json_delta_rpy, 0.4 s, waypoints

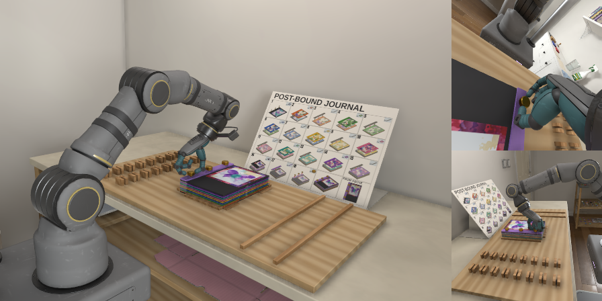R 448 66 890, 0 0 -100, -91 41 0, 13, tips 14 21 91, 15 58 92, 6 36 62. Base. Camera -265 -634 1254, 75 60 -28, 64 -77 5

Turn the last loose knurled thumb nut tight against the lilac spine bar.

{"arm": {"position": {"x": 0.1, "y": -0.7, "z": 0.4}, "rotation": {"roll": -0.3, "pitch": 0.0, "yaw": -2.1}, "grip": 0.07, "thumb": {"thumb_x": 1.0, "thumb_y": 5.0, "thumb_z": 0.0}, "index": {"index_x": 0.0, "index_y": -6.1, "index_z": 0.0}, "middle": {"middle_x": 0.0, "middle_y": 0.6, "middle_z": -0.5}}, "base": {"forward": 0.0, "left": 0.1, "turn_left": 0.0}}
